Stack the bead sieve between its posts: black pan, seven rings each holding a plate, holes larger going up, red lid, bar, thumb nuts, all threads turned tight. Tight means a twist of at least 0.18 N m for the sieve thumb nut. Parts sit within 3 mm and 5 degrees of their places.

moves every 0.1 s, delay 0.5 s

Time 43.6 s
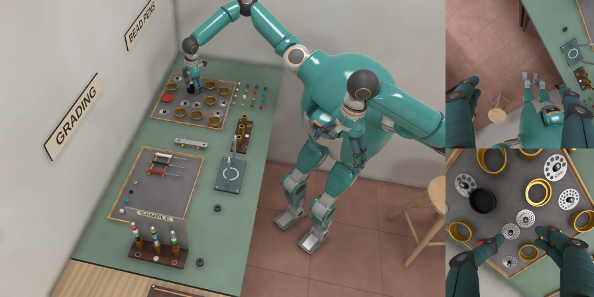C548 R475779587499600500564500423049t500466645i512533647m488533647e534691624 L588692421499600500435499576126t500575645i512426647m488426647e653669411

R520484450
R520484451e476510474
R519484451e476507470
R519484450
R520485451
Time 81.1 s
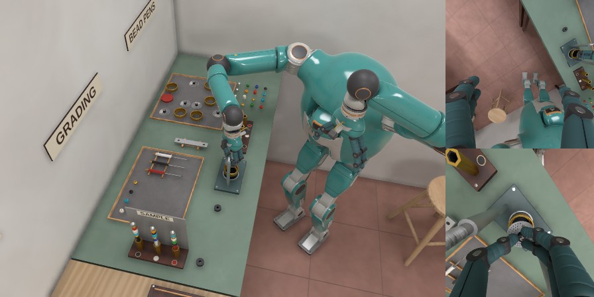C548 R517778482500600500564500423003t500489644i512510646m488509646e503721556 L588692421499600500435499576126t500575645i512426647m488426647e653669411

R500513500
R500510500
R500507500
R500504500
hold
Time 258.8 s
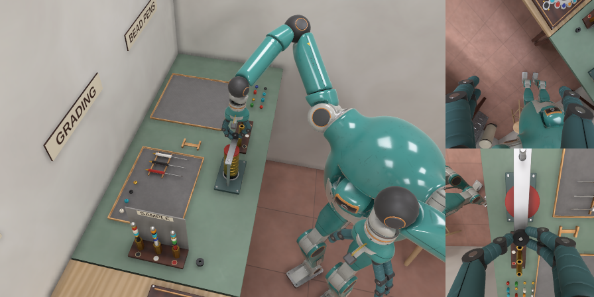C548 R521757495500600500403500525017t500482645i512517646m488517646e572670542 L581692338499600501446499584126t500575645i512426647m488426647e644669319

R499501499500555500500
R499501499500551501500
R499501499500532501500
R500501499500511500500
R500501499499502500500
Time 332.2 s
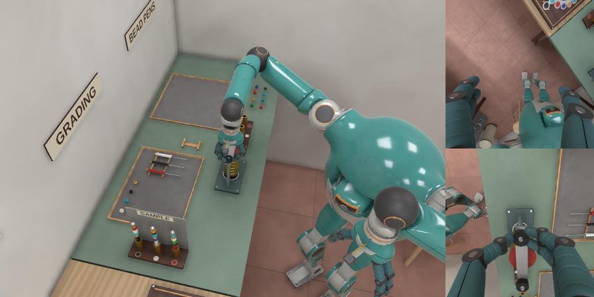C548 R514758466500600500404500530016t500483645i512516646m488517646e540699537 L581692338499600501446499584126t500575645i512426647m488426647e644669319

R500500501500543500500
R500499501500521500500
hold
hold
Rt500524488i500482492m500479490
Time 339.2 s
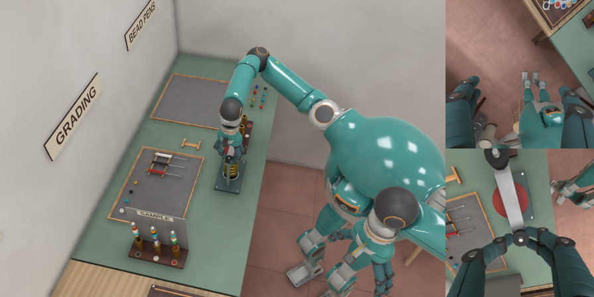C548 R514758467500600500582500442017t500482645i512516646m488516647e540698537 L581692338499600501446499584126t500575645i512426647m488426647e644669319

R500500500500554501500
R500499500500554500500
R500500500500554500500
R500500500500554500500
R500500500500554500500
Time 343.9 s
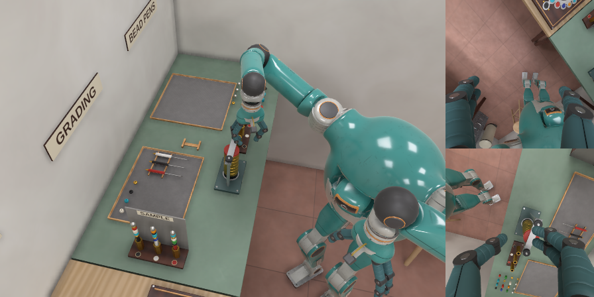C548 R529729463500600500401500486040t500471645i512528646m488528647e539694534 L581692338499600501446499584126t500575645i512426647m488426647e644669319

done
